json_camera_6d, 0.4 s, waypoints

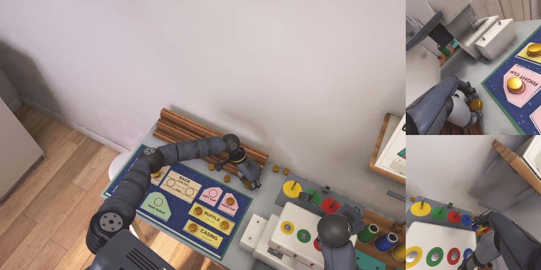R 378 262 990, 2 55 83, 80 -51 32, 96, tips 15 -12 123, 21 106 124, 4 106 125, -13 107 122, -28 104 102. L 186 203 1427, 5 56 82, -77 -50 39, 26, tips 15 -26 124, 24 -67 126, 6 -68 126, -10 -40 66, -22 -39 60. Camera 2085, -2 -55 -83
{"right": {"position": [0.378, 0.262, 0.990], "rotation": [-0.605, -0.658, 0.448, 0.796, -0.513, 0.322], "gripper": 0.096, "thumb": [0.015, -0.012, 0.123], "index": [0.021, 0.106, 0.124], "middle": [0.004, 0.106, 0.125], "ring": [-0.013, 0.107, 0.122], "little": [-0.028, 0.104, 0.102]}, "left": {"position": [0.186, 0.203, 1.427], "rotation": [-0.632, 0.655, -0.414, -0.773, -0.502, 0.387], "gripper": 0.026, "thumb": [0.015, -0.026, 0.124], "index": [0.024, -0.067, 0.126], "middle": [0.006, -0.068, 0.126], "ring": [-0.010, -0.040, 0.066], "little": [-0.022, -0.039, 0.060]}}

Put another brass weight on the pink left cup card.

{"right": {"position": [0.378, 0.262, 0.990], "rotation": [-0.605, -0.658, 0.448, 0.796, -0.513, 0.322], "gripper": 0.096, "thumb": [0.015, -0.012, 0.123], "index": [0.021, 0.106, 0.124], "middle": [0.004, 0.106, 0.125], "ring": [-0.013, 0.107, 0.122], "little": [-0.028, 0.104, 0.102]}, "left": {"position": [0.186, 0.204, 1.427], "rotation": [-0.633, 0.655, -0.413, -0.773, -0.503, 0.387], "gripper": 0.008, "thumb": [0.016, -0.032, 0.124], "index": [0.024, -0.063, 0.125], "middle": [0.007, -0.063, 0.125], "ring": [-0.010, -0.040, 0.066], "little": [-0.021, -0.040, 0.059]}}
